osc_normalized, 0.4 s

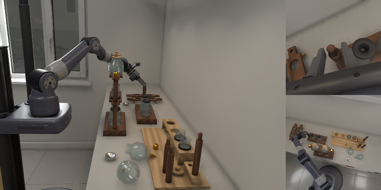R 634 447 1022, 74 -15 -65, -19 -98 1, 34. Base. Camera 447 -1131 1399, 11 95 -28, 99 -10 5

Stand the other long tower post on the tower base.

[-0.146, 0.001, 0.160, -0.001, 0.001, -0.007, 0.35, 0.000, 0.000, 0.000]
